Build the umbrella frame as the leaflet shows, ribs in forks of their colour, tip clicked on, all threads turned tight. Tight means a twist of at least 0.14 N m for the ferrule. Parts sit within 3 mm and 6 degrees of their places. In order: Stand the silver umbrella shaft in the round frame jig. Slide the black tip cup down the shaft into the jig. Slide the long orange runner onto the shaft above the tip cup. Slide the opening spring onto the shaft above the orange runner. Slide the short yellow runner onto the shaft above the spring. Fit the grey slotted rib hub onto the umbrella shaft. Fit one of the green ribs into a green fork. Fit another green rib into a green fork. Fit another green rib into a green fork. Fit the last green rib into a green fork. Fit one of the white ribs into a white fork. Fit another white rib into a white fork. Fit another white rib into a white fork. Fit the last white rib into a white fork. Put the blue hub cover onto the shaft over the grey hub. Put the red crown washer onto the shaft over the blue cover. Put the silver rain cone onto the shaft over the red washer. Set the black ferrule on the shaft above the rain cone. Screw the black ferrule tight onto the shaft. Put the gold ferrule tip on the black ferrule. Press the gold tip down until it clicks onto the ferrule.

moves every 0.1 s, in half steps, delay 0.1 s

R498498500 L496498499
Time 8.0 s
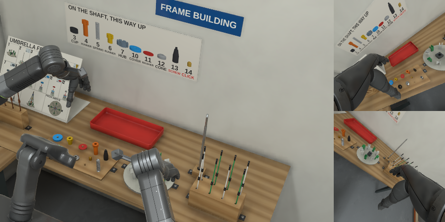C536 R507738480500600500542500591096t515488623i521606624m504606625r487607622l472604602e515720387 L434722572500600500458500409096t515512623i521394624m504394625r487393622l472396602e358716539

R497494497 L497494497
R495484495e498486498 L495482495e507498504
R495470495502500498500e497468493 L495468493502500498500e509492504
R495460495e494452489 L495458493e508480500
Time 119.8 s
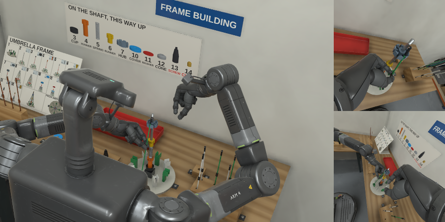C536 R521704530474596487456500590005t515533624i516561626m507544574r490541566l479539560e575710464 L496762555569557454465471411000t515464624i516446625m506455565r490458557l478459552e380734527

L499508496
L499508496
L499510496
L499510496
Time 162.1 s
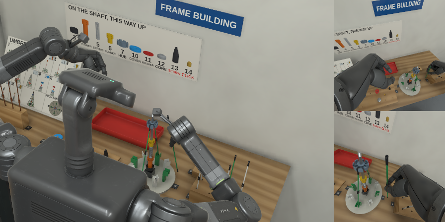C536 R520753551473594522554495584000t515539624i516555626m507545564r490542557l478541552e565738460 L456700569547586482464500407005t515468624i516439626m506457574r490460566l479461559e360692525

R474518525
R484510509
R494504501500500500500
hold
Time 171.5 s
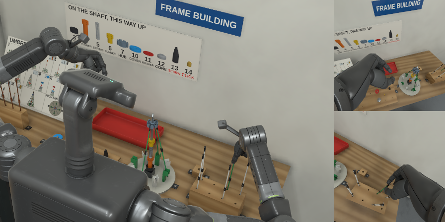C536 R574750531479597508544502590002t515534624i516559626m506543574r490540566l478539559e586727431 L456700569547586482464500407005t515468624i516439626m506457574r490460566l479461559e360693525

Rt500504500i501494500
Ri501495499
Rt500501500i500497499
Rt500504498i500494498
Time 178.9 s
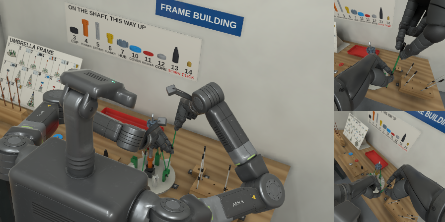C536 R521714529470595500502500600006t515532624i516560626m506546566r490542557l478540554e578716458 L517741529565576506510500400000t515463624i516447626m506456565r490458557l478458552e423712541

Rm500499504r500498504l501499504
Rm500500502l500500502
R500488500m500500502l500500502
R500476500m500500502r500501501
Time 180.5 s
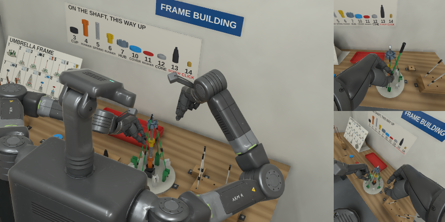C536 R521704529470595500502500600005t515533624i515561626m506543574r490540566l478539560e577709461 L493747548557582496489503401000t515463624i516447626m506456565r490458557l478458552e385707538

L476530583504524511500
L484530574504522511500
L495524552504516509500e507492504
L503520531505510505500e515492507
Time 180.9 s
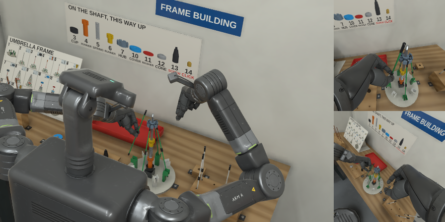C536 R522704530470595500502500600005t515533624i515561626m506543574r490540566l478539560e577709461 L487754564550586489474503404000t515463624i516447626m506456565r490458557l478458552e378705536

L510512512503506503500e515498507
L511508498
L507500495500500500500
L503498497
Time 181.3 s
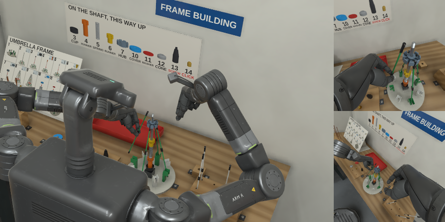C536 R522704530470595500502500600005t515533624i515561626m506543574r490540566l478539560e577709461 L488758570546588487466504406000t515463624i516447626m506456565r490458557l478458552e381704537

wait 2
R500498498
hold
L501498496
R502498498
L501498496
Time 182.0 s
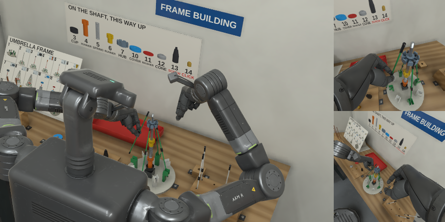C536 R522704530470595500502500600005t515533624i515561626m506543574r490540566l478539560e577709461 L488758570546588487467504406000t515463624i516447626m506456565r490458557l478458552e381704537

hold
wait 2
L500500498500502500500
L500502500498504498500
L502504500498504498500
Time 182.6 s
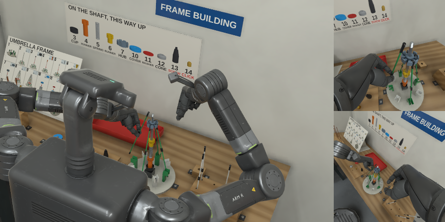C536 R522704530470595500502500600005t515533624i515561626m506543574r490540566l478539560e577709461 L488758570546588487466504406000t515463624i516447626m506456565r490458557l478458552e381704537

L504504499498504498500
L507504495
L509504494498500498500
L510504492498500498500
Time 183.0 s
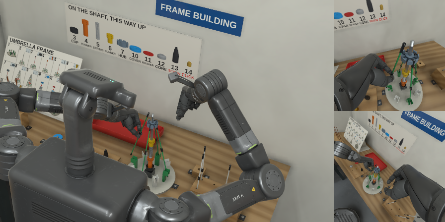C536 R522704530470595500502500600005t515533624i515561626m506543574r490540566l478539560e577709461 L489760570547587485464503407000t515463624i516447626m506456565r490458557l478458552e381705537

L509504494
L505504495
L503508497
L500510498
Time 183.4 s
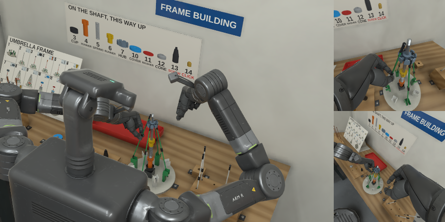C536 R522704530470595500502500600005t515533624i515561626m506543574r490540566l478539560e577709461 L491761569548586484464503407000t515463624i516447626m506456565r490458557l478458552e383706538

L498508498
L498508500
L498508500
L496510499
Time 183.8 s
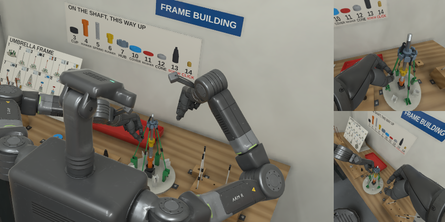C536 R522704530470595500502500600005t515533624i515561626m506543574r490540566l478539560e577709461 L491764569548586484464503407000t515463624i516447626m506456565r490458557l478458552e383708537

L496510499
L498510500
L498508500
L498508498
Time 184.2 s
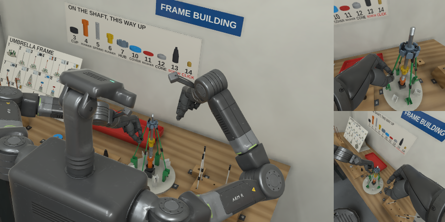C536 R522704530470595500502500600005t515533624i515561626m506543574r490540566l478539560e577709461 L490766569548586484464503407000t515463624i516447626m506456565r490458557l478458552e383709537

L498508498
L500508498
L500506500
L498504500
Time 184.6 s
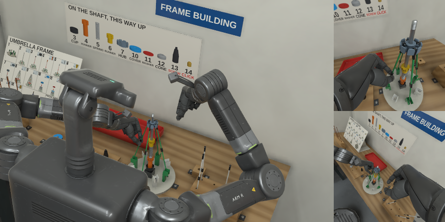C536 R522704530470595500502500600005t515533624i515561626m506543574r490540566l478539560e577709461 L490768569548586484464503407000t515463624i516447626m506456565r490458557l478458552e383710537

L498502498t502493498i501507497m500500499
hold
hold
hold
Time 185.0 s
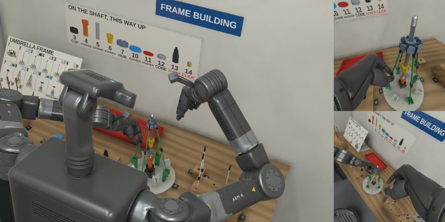C536 R522704530470595500502500600005t515533624i515561626m506543574r490540566l478539560e577709461 L490769569548586484464503407000t515463624i516447625m506456564r490458557l478458552e383711537

hold
hold
hold
hold
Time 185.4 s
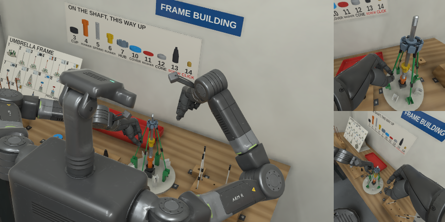C536 R522704530470595500502500600005t515533624i515561626m506543574r490540566l478539560e577709461 L490769569548586484464503407000t515463624i516447625m506456564r490458557l478458552e383711537

hold
R506502489500504500500 Lt501494498i501506498
R514506481502510502500 Lt500497499i500503499
R526510467503518507500e526514456 Lt500501500i500499500
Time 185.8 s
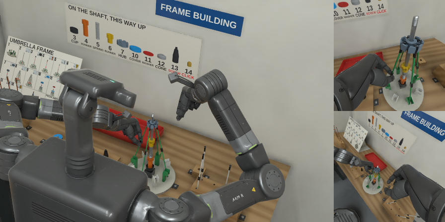C536 R522704529470595500503500600005t515533624i515561626m506543574r490540566l478539560e578709461 L490769569548586484464503407000t515463624i516447625m506456564r490458557l478458552e383711537

R534514456504524511500 L500496498t500501500i500499500
R540518445503528513500 L498492500t500502500i500498500
R543522442503530513500 L492486498t501502500i500498500
R545522442503532513500 L485472495t500504500i499495500m500500501
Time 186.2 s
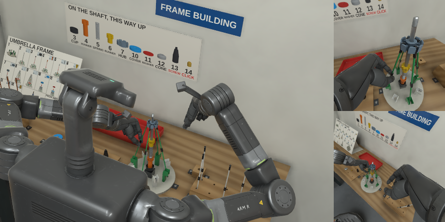C536 R529708521464593508519499598005t515533624i515561626m506543574r490540566l478539560e584714449 L490769569548586484464503407000t515465625i516445626m506456564r490458557l478458552e383710537

R543520442503532513500 L478460487t500503500i499494500m500501505r500500502l500502503
R540518445504530511500 L471446471m500501504r500503504l500501503e464470488
R537518453504526511500 L466436456m500502505r500502506l501502505e456462484
R526512465502520509500 L471436443498500498500m500501504r500500504l501501504
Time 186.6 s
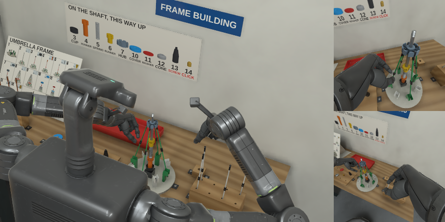C536 R538712509459589520542499591005t515533624i515561626m506543574r490540566l478539560e589718430 L486761566548586484464503407005t515468625i516440625m507457568r490459559l478460554e377706535

R516508475501512504500 L483446437497500495500r500499503l501501504
R508502490500506502500 L512468435497500493500m500500502r500500502l500500502
L541492435496498491500m500500502r500500502
L565512436494498489500r500500502
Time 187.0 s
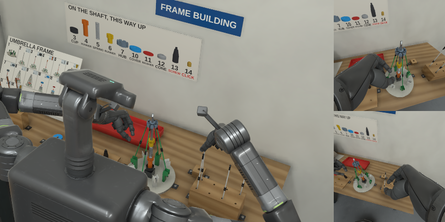C536 R542714504457587526551499586005t515533624i515561626m506543574r490540566l478539560e591719420 L482750555550585484464503407005t515468624i515439625m507458571r490459564l479461559e371702532

R500500500 L579524439493498486500m500499502
L585528438493498484500e575552522
R498498498 L585528438495498485500e580554517
L584528451495498487500e584556510
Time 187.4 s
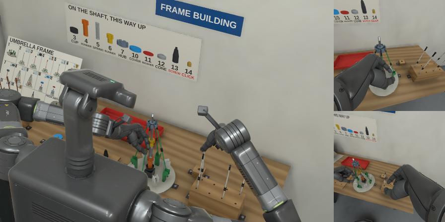C536 R543715504457587526552500586005t515533624i515561626m506543574r490540566l478539560e591719420 L499754540559578481466502406006t515468624i515439625m507457574r490460566l479461559e384712537

L588530470497498487500e585554504
L589530497498498489500e582542501
L590532517497498493500e582534499
L591530532497498493500e581526495
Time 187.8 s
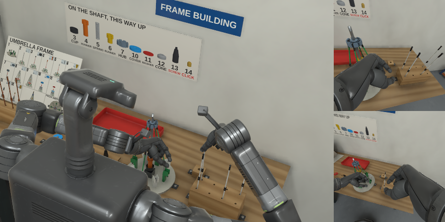C536 R543714504457587526552500586005t515533624i515561626m506543574r490540566l478539560e591719420 L519761534566572479468502405006t515468625i515439625m507457574r490460566l479461559e402723539

L590532538e582522491
L581530534499498496500e574518489
L564526524499498496500
L542518513
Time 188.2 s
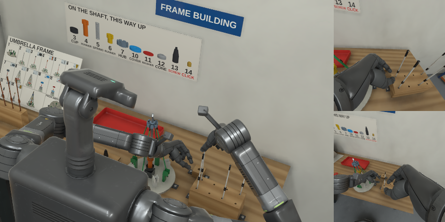C536 R543715504457587526552500586005t515533624i515561626m506543574r490540566l478539560e591719420 L538768540568570478469501405006t515468624i515439625m507457574r490460566l479461559e419727537

L522512505
L506506501
hold
L498496502
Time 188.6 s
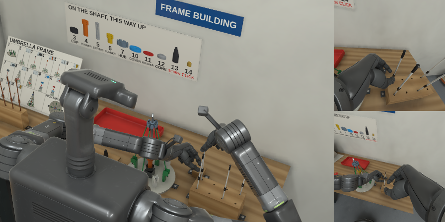C536 R543714504457587526552500586005t515533624i515561626m506543574r490540566l478539560e591719420 L545771542569569479469502405006t515468625i515439625m507457574r490460566l479461559e425730535

hold
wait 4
R496498499 L496498501
R494498501
hold
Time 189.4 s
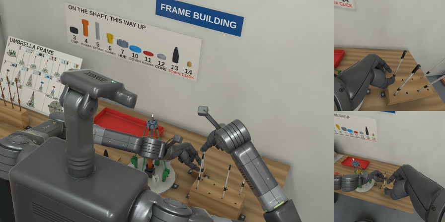C536 R543715504457587526552500586005t515533624i515561626m506543574r490540566l478539560e591719420 L545771542569569479469502405006t515468625i515439625m507457574r490460566l479461559e425730535

L496496499
hold
L498498500
L502504498
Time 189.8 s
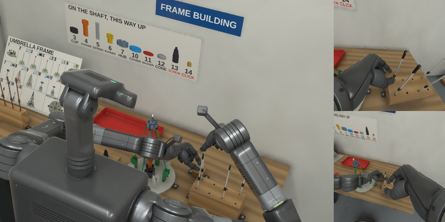C536 R542715504457587526551500586005t515533624i515561626m506543574r490540566l478539560e591719420 L544771542569569479469502405006t515468625i515439625m507457574r490460566l479461559e425730535

L507508495500498500500
L513512495
L516516493500498500500
L511512494
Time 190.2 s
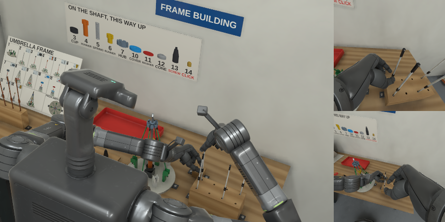C536 R542715504457587526551500586005t515533624i515561626m506543574r490540566l478539560e591719420 L547774542569569480470502405006t515468625i515439625m507457574r490460566l479461559e427731534

L505506497
hold
hold
Lt500497500i500503500
Lt500495500i501505500
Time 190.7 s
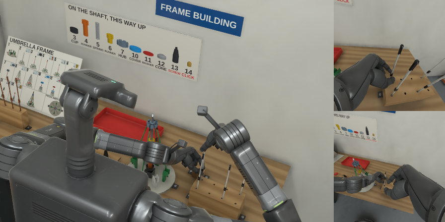C536 R542715504457587526552500586005t515533624i515561626m506543574r490540566l478539560e591719421 L548775541570569480471502404006t515468625i515439625m507457574r490460566l479461559e429733533

Lt500495500i501505500
Lt500495500i501505500
Lt500495500i501505500
Lt499495500i500505500
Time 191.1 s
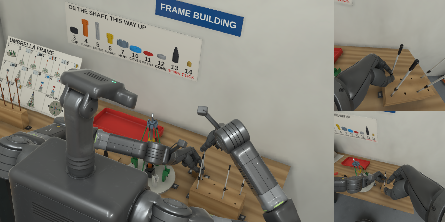C536 R542715504457587526551500586005t515533624i515561626m506543574r490540566l478539560e591719420 L548775541570569480471502404000t515463625i516444626m507457574r490460566l479461559e429733533

Lt500496498i500504498
Lt501492497i501508497m500500497r500500497l500500498
Ll501500497
Lt501491497i502509497m500500497r500500497
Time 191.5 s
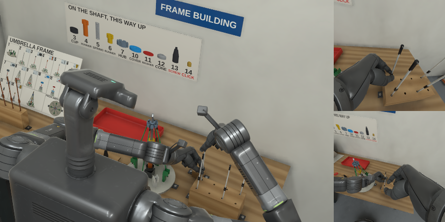C536 R542715504457587526551500586005t515533624i515561626m506543574r490540566l478539560e591719420 L548775541570569480470502404000t515462625i516445626m507457574r490460566l479461559e429733533

Lm500500497r500500497l501499498
Lm500500497l500500498
Li501509497m500500497r500500497l500500498
L498494500
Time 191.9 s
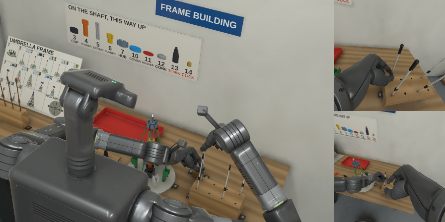C536 R542715504457587526552500586005t515533624i515561626m506543574r490540566l478539560e591719420 L548775541570569480471502404000t515461624i517446626m507457569r490460562l479460555e429733533

L496486499m500500497r500500497l500499498
L496472499e500480510
L496452499e499468514
L497432497m500499498r499499499l500499499e499462516
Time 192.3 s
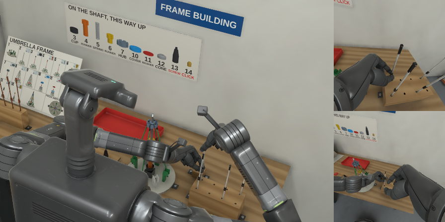C536 R542715504457587526551500586005t515533624i515561626m506543574r490540566l478539560e591719420 L548773541570569480470502404000t515461624i517446626m507457566r491460558l479460553e429731534

L496418499e498456518
R498498498 L494414499e498452518
L490414498500498500500r500498499e496452518
L482420498500494502500e492454517
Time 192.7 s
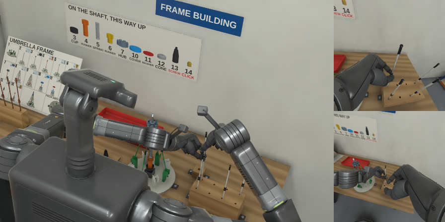C536 R542715504457587526551500586005t515533624i515561626m506543574r490540566l478539560e591719420 L548757541570569480471502404000t515461624i517446626m507456564r490459558l478459552e428722538

L462432498499490504500e481460514
L441442500501484506500
L421454497500478510500
L404464498499472512500e457472511
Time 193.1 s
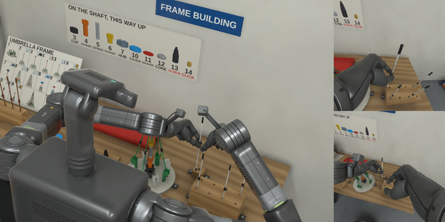C536 R543714504457587526551500586005t515533624i515561626m506543574r490540566l478539560e591719420 L540742541569571485478501402000t515461624i517446626m507456564r490457557l478459552e424713541

L398470499499470514500e457470509
L400474499499470514500e459472508
L403480504501472515500e462476504
L406490509501470515500e465484503
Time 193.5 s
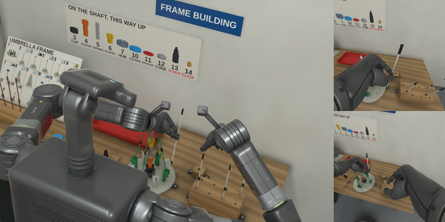C536 R542714504457587526551500586005t515533624i515561626m506543574r490540566l478539560e591719420 L520736541564577499499500400000t515461624i517446626m507456564r490457557l478459552e415707543

L414512518499472512500e465494499
L422536528499472512500
L429554536499472512500
L436562540499474512500
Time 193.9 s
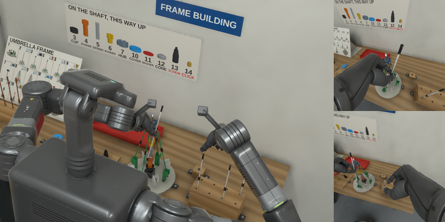C536 R542715504457587526552500586005t515533624i515561626m506543574r490540566l478539560e591719420 L501738546555583512520501402000t515461624i517446626m507456564r490457557l478459552e406706543

L442564541499476512500
L449560538500478510500e481516494
L467548532500482508500
L487534524501488506500
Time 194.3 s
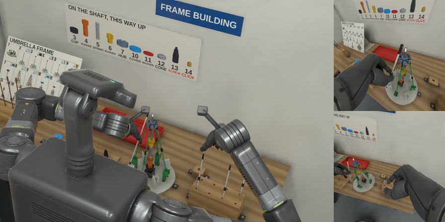C536 R542714504457587526552500586005t515533624i515561626m506543574r490540566l478539560e591719420 L488752555545587521537503407000t515461624i517446626m507456564r490457557l478459552e400711541

L501522515
L507512508500496500500
L506502501500498500500
hold
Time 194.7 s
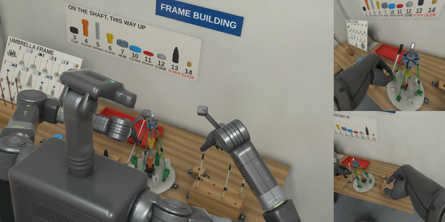C536 R542715504457587526552500586005t515533624i515561626m506543574r490540566l478539560e591719420 L487758559541588523543504410000t515461624i517446626m507456564r490457557l478459552e402714541

hold
hold
Lt502492498
hold
hold
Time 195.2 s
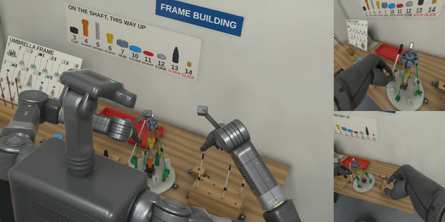C536 R542714504457587526551500586005t515533624i515561626m506543574r490540566l478539560e591719420 L488758559541588523543504410000t515461624i517446626m507456564r490457557l478459552e402714541

hold
hold
L498498500
L500500502500504498500
L502502502
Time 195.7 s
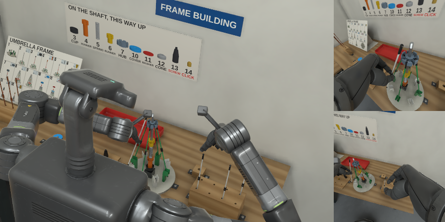C536 R542715504457587526551500586005t515533624i515561626m506543574r490540566l478539560e591719420 L488758559541588523543504410000t516462625i517446626m507456564r490457557l478459552e402714541

L504504501500504498500
L508504502500502498500
L508504502
L508504502500500498500
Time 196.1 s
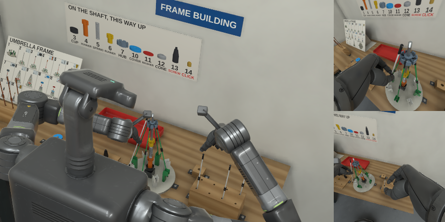C536 R542714504457587526551500586005t515533624i515561626m506543574r490540566l478539560e591719420 L489759559543588522541504409000t516462625i517446626m507456564r490457557l478459552e402714541

L506504501
L504506501500500498500
L500508500
L496510499
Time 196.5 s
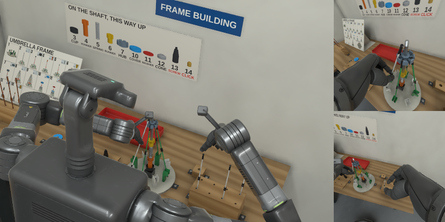C536 R542715504457587526552500586005t515533624i515561626m506543574r490540566l478539560e591719420 L491760560544587523541503409000t516462625i517446626m507456564r490457557l478459552e403715541

L494508499
L494508499500500500500
L497510497
L497510497
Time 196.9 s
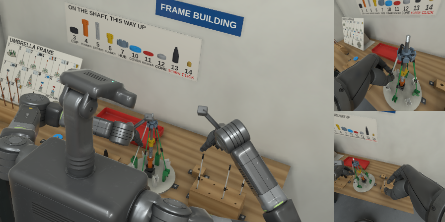C536 R542714504457587526551500586005t515533624i515561626m506543574r490540566l478539560e591719420 L490763560544587523541503409000t516462625i517446626m507456564r490457557l478459552e403717540

L497510497
L496508499
L496508499
L496510499e500498500
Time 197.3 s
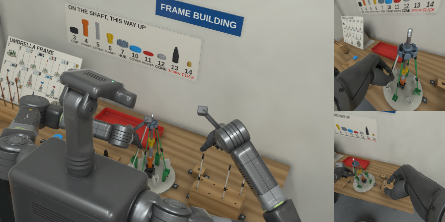C536 R542715504457587526551500586005t515533624i515561626m506543574r490540566l478539560e591719420 L490765560544587522541503409000t516462625i517446626m507456564r490457557l478459552e402718540

L496510499
L498506500
L498506498
hold
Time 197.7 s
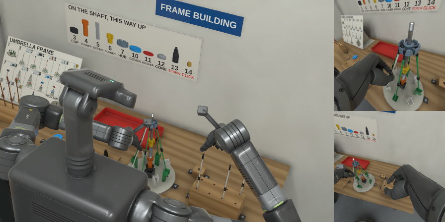C536 R542714504457587526551500586005t515533624i515561626m506543574r490540566l478539560e591719420 L490768560544587523541503409000t516462625i517446626m507456564r490457557l478459552e402718540

hold
L498498500
hold
R500498498 Lt501494498i501506498
R508498493 Lt500498500i500502500
R519498488 Lt500501500i500499500
